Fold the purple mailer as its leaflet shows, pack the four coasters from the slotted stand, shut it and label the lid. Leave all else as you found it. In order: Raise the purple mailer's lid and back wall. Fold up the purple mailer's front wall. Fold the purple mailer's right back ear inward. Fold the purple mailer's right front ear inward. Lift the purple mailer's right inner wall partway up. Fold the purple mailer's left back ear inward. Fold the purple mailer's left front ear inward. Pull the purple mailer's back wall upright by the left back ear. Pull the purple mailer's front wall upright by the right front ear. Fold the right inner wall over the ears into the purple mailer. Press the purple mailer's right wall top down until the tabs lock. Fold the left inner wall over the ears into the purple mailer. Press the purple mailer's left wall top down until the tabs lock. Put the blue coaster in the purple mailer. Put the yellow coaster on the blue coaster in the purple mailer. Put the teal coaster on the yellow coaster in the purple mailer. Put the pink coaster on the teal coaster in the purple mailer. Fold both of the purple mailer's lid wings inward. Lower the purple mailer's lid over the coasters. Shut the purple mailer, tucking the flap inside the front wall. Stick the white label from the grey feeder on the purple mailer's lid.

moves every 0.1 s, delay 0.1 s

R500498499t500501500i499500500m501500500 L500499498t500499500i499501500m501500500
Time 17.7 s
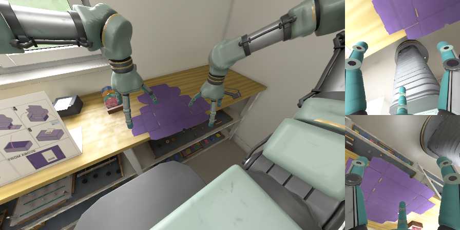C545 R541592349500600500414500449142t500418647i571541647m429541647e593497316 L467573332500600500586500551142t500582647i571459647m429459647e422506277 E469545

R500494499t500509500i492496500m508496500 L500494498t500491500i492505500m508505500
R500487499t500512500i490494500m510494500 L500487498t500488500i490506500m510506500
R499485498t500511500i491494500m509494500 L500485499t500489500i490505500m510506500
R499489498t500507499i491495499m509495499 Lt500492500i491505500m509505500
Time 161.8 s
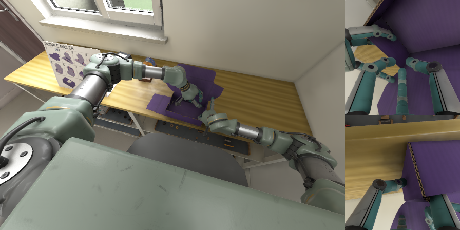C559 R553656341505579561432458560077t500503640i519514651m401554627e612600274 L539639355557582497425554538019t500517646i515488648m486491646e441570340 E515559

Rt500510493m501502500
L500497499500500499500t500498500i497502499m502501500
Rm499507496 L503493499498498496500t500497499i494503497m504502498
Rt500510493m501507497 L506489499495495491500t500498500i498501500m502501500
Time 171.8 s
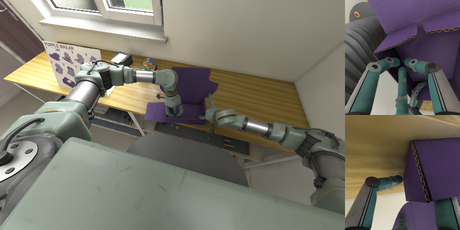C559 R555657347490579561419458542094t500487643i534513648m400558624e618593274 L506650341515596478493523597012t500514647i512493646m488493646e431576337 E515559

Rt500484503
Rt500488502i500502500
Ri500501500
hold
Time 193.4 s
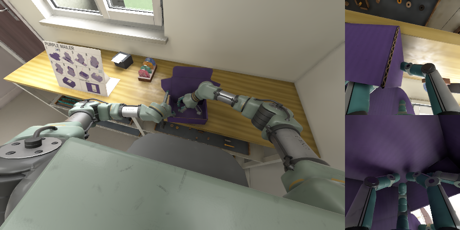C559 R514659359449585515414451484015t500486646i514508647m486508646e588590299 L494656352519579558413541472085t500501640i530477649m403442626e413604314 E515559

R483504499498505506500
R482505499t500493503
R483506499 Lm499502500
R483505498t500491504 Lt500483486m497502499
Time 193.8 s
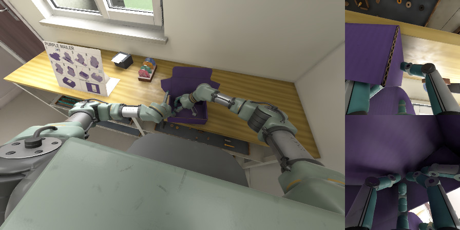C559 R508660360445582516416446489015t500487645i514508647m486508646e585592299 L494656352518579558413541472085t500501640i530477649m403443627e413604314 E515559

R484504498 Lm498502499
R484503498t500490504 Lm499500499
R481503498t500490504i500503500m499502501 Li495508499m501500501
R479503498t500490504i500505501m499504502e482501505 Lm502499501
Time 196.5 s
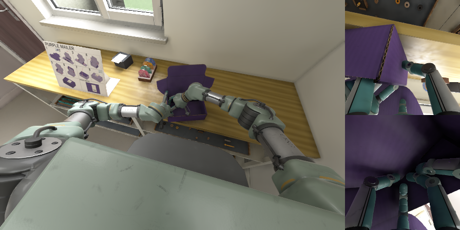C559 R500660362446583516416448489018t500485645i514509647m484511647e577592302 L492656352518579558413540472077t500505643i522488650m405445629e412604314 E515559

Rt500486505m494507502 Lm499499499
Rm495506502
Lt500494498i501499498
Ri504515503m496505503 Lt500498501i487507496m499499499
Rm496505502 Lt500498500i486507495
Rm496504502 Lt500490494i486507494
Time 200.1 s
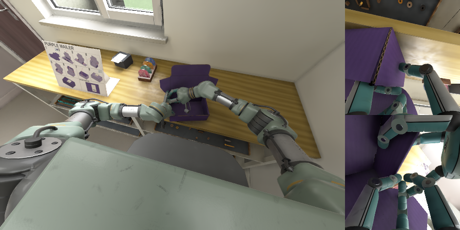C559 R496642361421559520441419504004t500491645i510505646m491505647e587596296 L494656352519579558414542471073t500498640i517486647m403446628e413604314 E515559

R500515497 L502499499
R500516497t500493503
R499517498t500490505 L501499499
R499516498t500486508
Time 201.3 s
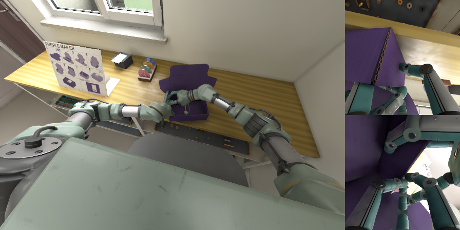C559 R496646363421558521442419504004t500503638i512507647m489507648e584599296 L494657354519579558414542471075t500498640i517486647m402443627e413604316 E515559

Rt500453516 Lm499499499
Rt500450515m501499499 Lm500501500
R498518497t500448513i501501499m499501499
R498520497
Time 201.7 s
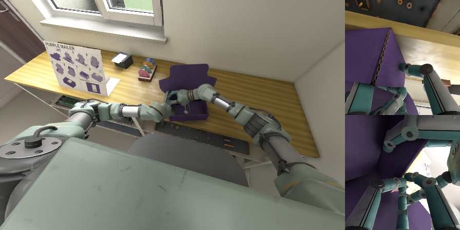C559 R496645363421557521442419504001t500500640i511506647m489506647e584599296 L494657354519579558414542471076t500498640i518486647m401443626e413604316 E515559

R498522497i501501500
R499524497
Rt500449514 Lm498498498
Lm497498497
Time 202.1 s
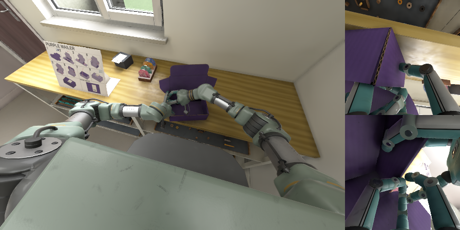C559 R496645364421557521442419504003t500500638i513507647m488507647e584599297 L494657354519579558414542471074t500498640i518486647m404445628e413604316 E515559

R499516496 Lm497498497
R498506495 L502499500
R497496494499498498500 L501498500m499500499
R498488493 L501497499
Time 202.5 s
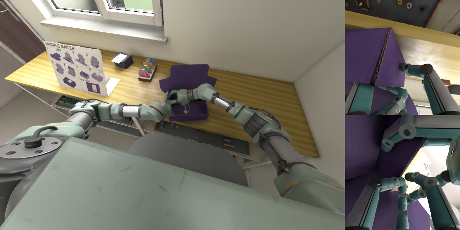C559 R496644363421558521442419504007t500494642i513507647m488507647e585597297 L494657354519579558414541471076t500498640i518486647m401443625e413604316 E515559

R512487493
R531488493 L501497499m503501503
R546490494501496498500t500468505i499504500m499506501e530490491 Lt500486489i484512492
R549493494503491496500t500477503m500504501 Lt500488489i483514491
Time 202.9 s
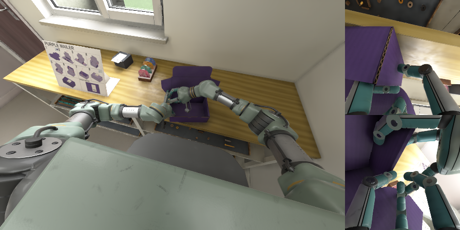C559 R501638360421559519441420503026t500464652i512506647m488506646e593594294 L495656352520579558414542472079t500495638i519485648m401443626e414605314 E515559

R537491496505486495500t500520497i500501500m500501500 Lt500488489
R526494494506482493500t500532495 Lt500487489m502501502
R519497494506480492500t500528494 Lm502502502
R516498494507480492500
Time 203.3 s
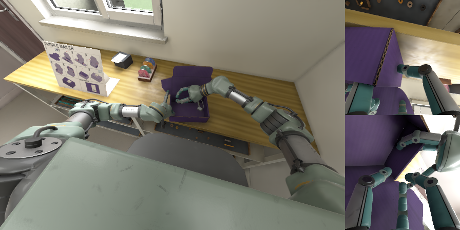C559 R513637359423563510436424489018t500477650i512508646m488508647e596590294 L494656352519579558414542472079t500494637i519484648m403443627e413604314 E515559

R516500493507480492500t500505498
R516500493507479492500 Lt500487488m498499498
R517500493507479491500 Lt500486487
R516500493507479491500 Lt500485486
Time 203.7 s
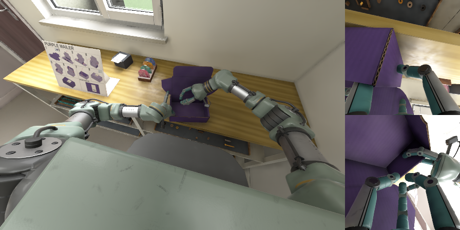C559 R519638357428570497435432467013t500485647i512508646m488507647e594587297 L494656352519579558414542472078t500494637i519484648m404445628e413604314 E515559

R515499492507480491500 Lm497497496
R515499492507480491500
R515499492507480491500
R516500493507480492500
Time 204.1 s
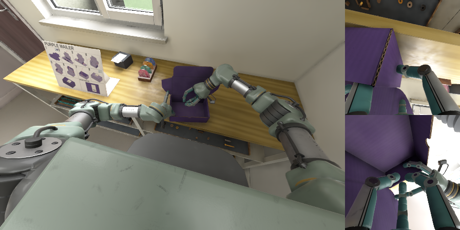C559 R524638354438578487439442446013t500485647i512508646m488507647e593583300 L494656352519579558414542472080t500493637i519483648m404444627e413604314 E515559

R516500493506479492500
R516500493506479492500
R515499493507479491500
R515500492507480491500e496489506
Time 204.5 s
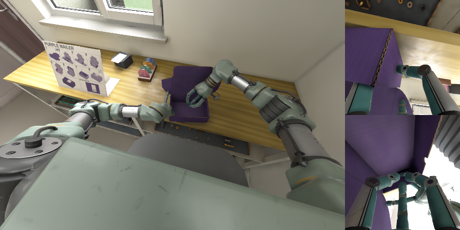C559 R530639352450584479450453428013t500485647i512508646m488507647e591580302 L494656352519579558414542472080t500493637i519483648m404444627e413604314 E515559

R515500492507480491500
R515500492507480491500
R515500491507479492500
R515500492507479492500
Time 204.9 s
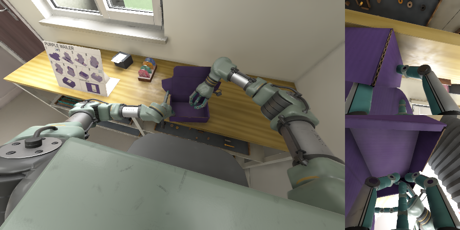C559 R535640350465591477465464414013t500485647i512508646m488507646e592577303 L494656352519579558414542472080t500493637i519483648m404443627e413604314 E515559

R515503492507480492500
R513509491507480491500
R511520490505484493500
R508531489503490496500
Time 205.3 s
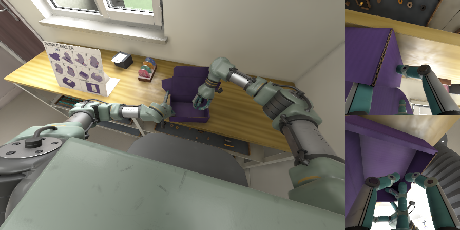C559 R541642347480596478484475405013t500485647i512508646m488507647e592578302 L494656352519579558414542472080t500493637i519483648m404443627e413604314 E515559

R505529488
R503518487
R501505489501504500500 L502499505501504501500
R500500492500510500500 L503499514501510501500
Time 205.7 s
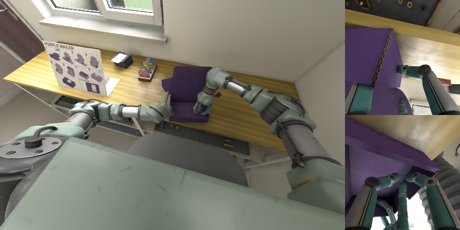C559 R542651343484596478489476403013t500485647i512508646m488507646e594583299 L494656352520579558414542472080t500493637i519483648m404443627e413604314 E515559

R500498495500515500500 L504499522500515501500
R499498497500516500500 L505499526500517501500e494476515
R498499498500517500500 L506498526500517500500e496476515
R497499498500516500500 L507498526501517500500
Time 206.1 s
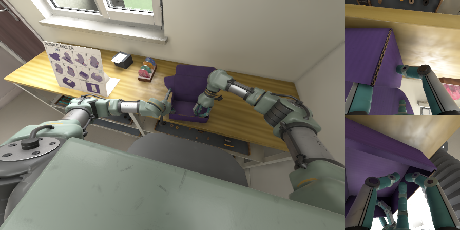C559 R542651342481596481474477406013t500485647i512508646m488507647e597583298 L496657360528579554410542486080t500493637i518483648m403444627e411597318 E515559

R498499498500513500500 L506498519501513500500
L503498510
hold
hold
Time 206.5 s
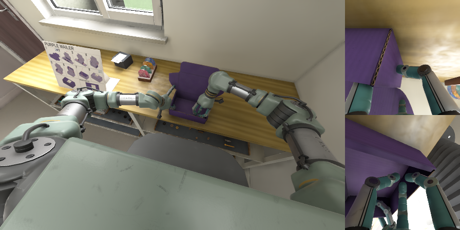C559 R541651342478596484461476411013t500485647i512508646m488507647e598583297 L498657366536579550409542498080t500493637i518483648m404443627e410594320 E515559

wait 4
R501498499 L500498498
hold
hold
hold
Lt500513508i499500500m499500499
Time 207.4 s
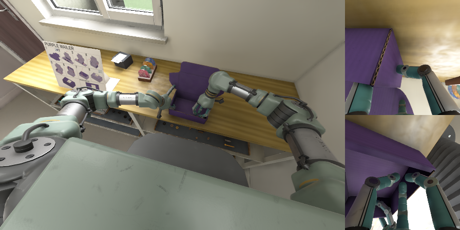C559 R541651342478596484461476411013t500485647i512508646m488507647e598583297 L498657366536579550409542498080t500493637i518483648m404443627e410594320 E515559

Lt500512504
Lt500508500i499500500m499499499
Lt500509500m499499499
Lt500512502i499500499
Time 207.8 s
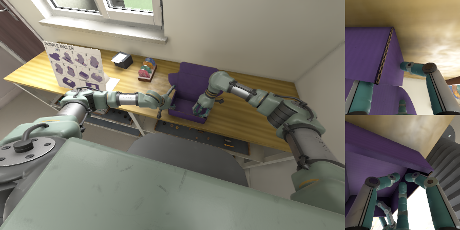C559 R542651342478596484461476411013t500485647i512508646m488507647e598583297 L498657366536579550409542499079t500504639i518483648m403443627e410594320 E515559

Lt500515504
Lt500516504i499501499m501500500
Lt500516504i499501500m502501501
Lt500516503i500501501m501500501
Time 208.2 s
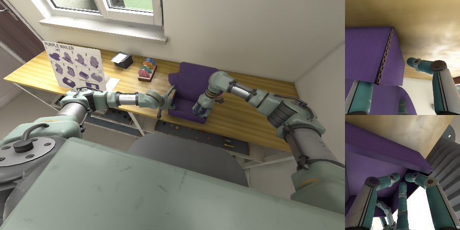C559 R542651342478596484461476411013t500485647i512508646m488507647e598583297 L498657366536579550409542499090t500524645i518483647m406444629e410594320 E515559

Lt500512501m498499498
hold
Lt500504500i503501499m498500499
Li504502499
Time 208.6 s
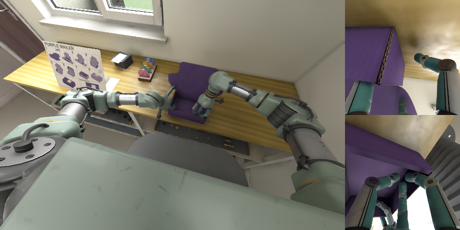C559 R542651342478596484461476411013t500485647i512508646m488507647e598583297 L498657366536579550409542499099t500536646i518484648m404443628e410594320 E515559

R501497499 L501497499i504502499
R502486500 L503493498i506504499m499501500
R503472501 L505487497i506504498m500502500
R504462501 L504475496m499501499
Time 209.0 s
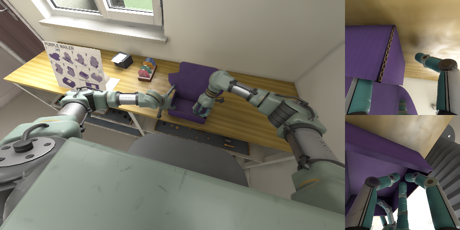C559 R542647343478596484461477411013t500485647i512508646m488507647e599581297 L499655366536579550409542499101t500537646i524488646m403444628e411593321 E515559

R504461500 L502464495i500499500m500500499
R503472500 L499457495i497498501m499499499
L497455494i497498501
R500495499 L484459490m499499499
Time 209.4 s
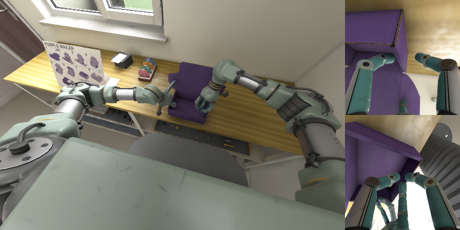C559 R543637343478596484461477411013t500485647i512508646m488507647e601574298 L499642364536579550409542499102t500537646i523487646m402444627e409587323 E515559

L473465486
L475477488
L486488492
hold
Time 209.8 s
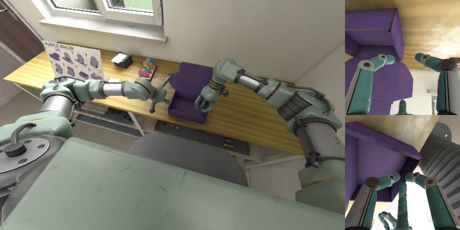C559 R543637343478596484461476411013t500485647i512508646m488507647e602574299 L491633361536579550409542499102t500538646i523486646m402444627e401581321 E515559

hold
hold
hold
R515488492t500496500i504502500m496502500 L489495500498506504500t500497500m525514518
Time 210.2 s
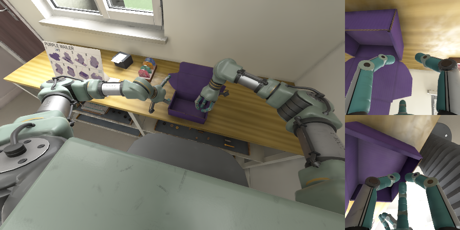C559 R543637343478596484461476411013t500485647i512508646m488507647e601574299 L491633361536579550409542499102t500538646i523486646m402444627e401581321 E515559

R530478486500501500500t500488500i512506500m489506500 L477492501495512508500t500489500m537521520
R540473484499507501500t500480500i518510500m482510500 L468490502493516511500
R538478485497514503500t500480500i518510500m482510500 L467489501492517512500t500495500m519511505
R535485489495520505500 L467489501492517512500t500498500m513507501
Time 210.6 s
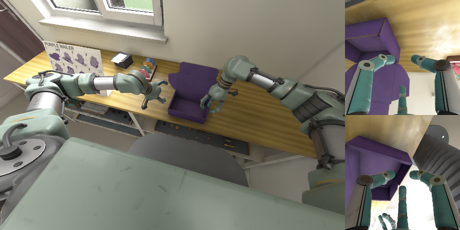C559 R554630339476596485455475414049t500466647i528516647m472516647e612569293 L482631361534586539406532511068t500528646i523486646m438464646e395572320 E515559

R532491492494522505500 L467490502492517512500m511506500
R530493494494523505500 L467490502492517511500m511506500
R529494495494523505500 L467490501493517511500m511506500
R529494494494523505500 L467490501493517512500m511506500
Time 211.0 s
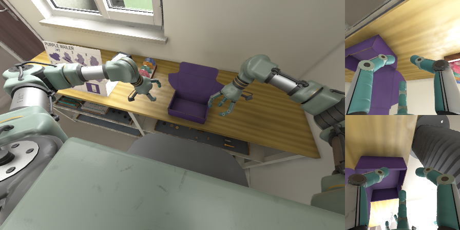C559 R563627337467593486438467429062t500461647i533520646m466519646e619568287 L472628362529592526406522526058t500527646i523486646m450471646e391566319 E515559

R529494494494522505500 L467490501493517512500m511506500
R529495493495522505500 L468489502492517512500m510506500
R529495494495523505500 L468490501492517512500m510506500
R529495494495523505500 L468490501492517512500m510506500
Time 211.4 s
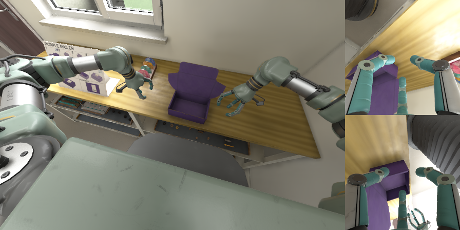C559 R574626335457590490422458453062t500461647i534520646m466519646e628567277 L458625362518598511411511545047t500527646i523486646m464479647e389560318 E515559

R529494494494523505500 L468490501492517512500m510506500
R529494493494522505500 L467490501492517512500m510506500
R528494493494522505500 L468490501493517512500t500496499i495503498m503502499
R528494493495522505500e513494480 L467490501493517512500t500499500i500501500m502501500
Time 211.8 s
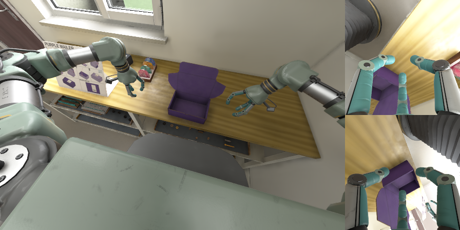C559 R584624334450587497416451479062t500461647i534520646m466519646e633566268 L447622363505600499421505562038t500526646i522487646m475485646e389556318 E515559

R528494494495523505500 L468491501493517512500t500499499i498502499m503502499e507489507
R529494494495523505500 L468490501492517512500t500496499i494504498m509505498
R529493494494523505500 L470491501493516511500t500501501i502499501m502501501
R528495493494523505500 L478494500495511508500m499500501
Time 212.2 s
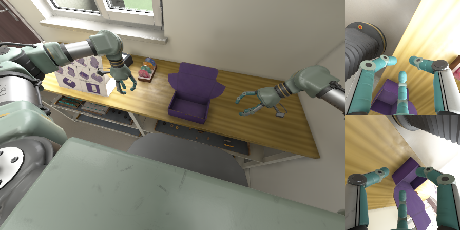C559 R593623333445584506417445506062t500461647i534520646m466519646e638564260 L435620363490599491435501576029t500523646i518490645m480488645e390553320 E515559

R526495494495521504500 L489496500
R518496495497515503500
Lt500501500i501499500
hold
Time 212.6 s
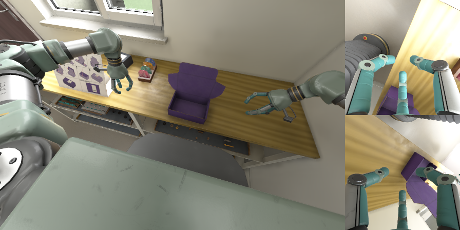C559 R600622331444582513422443525062t500461647i534520646m466519646e640563254 L432619363486598489439500579036t500526647i523487647m477487647e390553320 E515559

hold
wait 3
R499498499 L499499498
hold
L499500499
